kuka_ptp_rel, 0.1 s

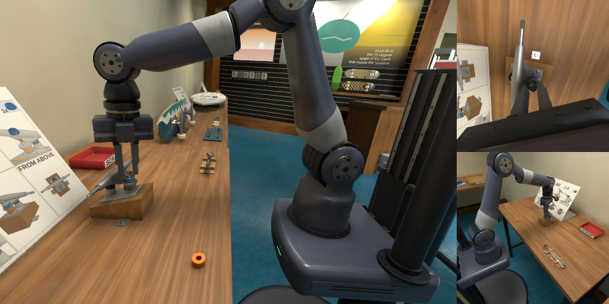R joints -7 33 76 0 71 71, 539 60 108, 0 0 -100, -89 -45 0, 18. Torso joints 449. Base. Camera 319 515 323, -1 -95 -33, -100 -2 7

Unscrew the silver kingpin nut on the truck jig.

PTP_REL {A1 0.07, A2 -0.06, A3 0.15, A4 0.17, A5 -0.18, A6 12.46}
